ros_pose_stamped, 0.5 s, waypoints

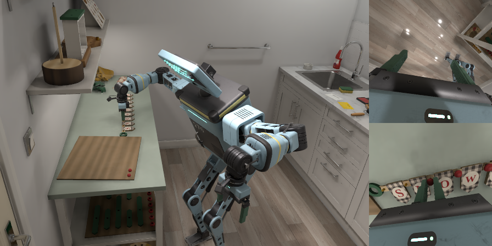R 345 -584 35, -1 -1 -100, -40 -92 1, 16. L 428 579 214, 0 0 -100, 0 -100 0, 110. Base. Camera 1034 1158 977, -50 -73 -47, -84 55 4
right_pose: {position: {x: 0.3446, y: -0.5838, z: 0.0348}, orientation: {x: 0.979, y: -0.203, z: -0.005, w: 0.006}}
right_gripper: {position: 0.0163}
left_pose: {position: {x: 0.4281, y: 0.5788, z: 0.2139}, orientation: {x: -1.000, y: -0.001, z: 0.000, w: 0.000}}
left_gripper: {position: 0.1100}
base: {forward: 0.0000, left: 0.0000, turn_left: 0.000}

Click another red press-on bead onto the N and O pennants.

right_pose: {position: {x: 0.3444, y: -0.5838, z: 0.0154}, orientation: {x: 0.980, y: -0.201, z: -0.006, w: 0.008}}
right_gripper: {position: 0.0005}
left_pose: {position: {x: 0.4281, y: 0.5788, z: 0.2139}, orientation: {x: -1.000, y: -0.001, z: -0.001, w: 0.000}}
base: {forward: 0.0000, left: -0.0002, turn_left: 0.000}
